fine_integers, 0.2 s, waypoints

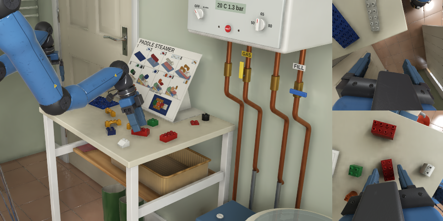R 591 -175 35, 17 -32 -93, -88 -48 0, 54. L 536 376 105, 8 1 -100, -81 59 -6, 94. Base. Camera -406 -1350 677, 65 67 -35, 72 -69 2
59068,-17464,3508,25102,-14818,4716,5400,53580,37602,10455,-13937,27258,-384,9400,0,0,0

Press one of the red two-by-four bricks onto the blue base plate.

59233,-17846,2373,25112,-14827,4742,5400,53578,37599,10454,-13935,27256,-384,9400,1,0,0
